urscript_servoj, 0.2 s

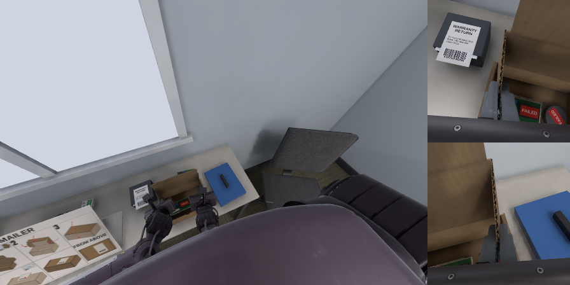R joints -21 6 -47 95 54 -17 7, 394 -67 162, 82 -12 -57, -17 -98 -3, 2. L joints 24 42 -93 110 48 -66 58, 394 126 176, 63 8 -77, 17 -98 4, 2. Torso joints 932. Base. Camera 123 -27 876, 57 -24 -79, -38 -92 0
servoj([-0.3724, 0.1035, -0.8146, 1.6653, 0.9344, -0.2982, 0.1257]) # right
rq_move(249) # right
servoj([0.4216, 0.7391, -1.6285, 1.9195, 0.8306, -1.1529, 1.0130]) # left
rq_move(250) # left
set_torso([0.932])
set_base([0.000, 0.000, 0.0000])

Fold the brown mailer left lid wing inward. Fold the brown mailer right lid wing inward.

servoj([-0.3783, 0.1103, -0.8433, 1.5331, 0.9482, -0.0664, 0.2486]) # right
rq_move(246) # right
servoj([0.4709, 0.6454, -1.8732, 1.8005, 1.2216, -1.0255, 0.8735]) # left
rq_move(247) # left
set_base([0.000, 0.000, 0.0001])
